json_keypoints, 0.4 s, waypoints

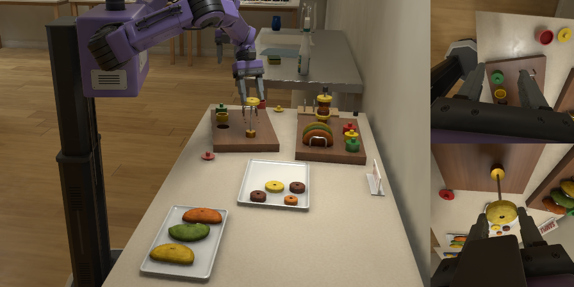R 492 -60 169, 14 -40 -91, 94 34 0, 52. L 426 277 217, 1 4 -100, 95 -30 0, 56. Base. Camera 339 -1600 649, 2 92 -39, 100 -2 1
{"right": {"points": [475.0, -12.4, 277.7, 458.4, -72.3, 169.0, 525.9, -47.9, 169.0]}, "left": {"points": [424.3, 271.4, 336.5, 461.9, 265.2, 216.6, 389.5, 287.9, 216.7]}, "base": [0.0, 0.0, 0.000]}

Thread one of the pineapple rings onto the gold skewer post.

{"right": {"points": [475.2, -13.0, 201.7, 459.4, -72.4, 92.9, 525.4, -48.6, 92.9]}, "left": {"points": [424.4, 271.3, 336.5, 462.0, 265.1, 216.5, 389.6, 287.8, 216.6]}, "base": [0.2, 0.0, -0.001]}
